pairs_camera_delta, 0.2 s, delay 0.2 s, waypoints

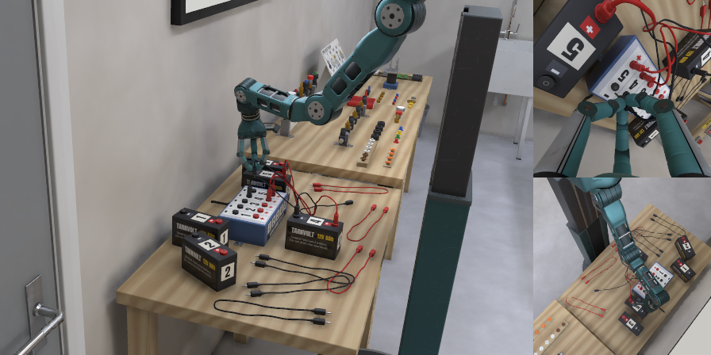R -38 -35 1960, 7 100 -2, -5 -1 -100, 4, tips 0 -3 150, 12 7 151, -12 7 152. Base. Camera 888, 6 -92 -39

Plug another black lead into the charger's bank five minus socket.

position x=+0 y=+25 z=+4 rotation rx=-17.2 ry=+1.0 rz=+6.1 grip=-4 thumb thumb_x=+0 thumb_y=+5 thumb_z=-3 index index_x=-14 index_y=-8 index_z=-8 middle middle_x=+15 middle_y=-9 middle_z=-9 | base forward=+0 left=+0 turn_left=+0.0
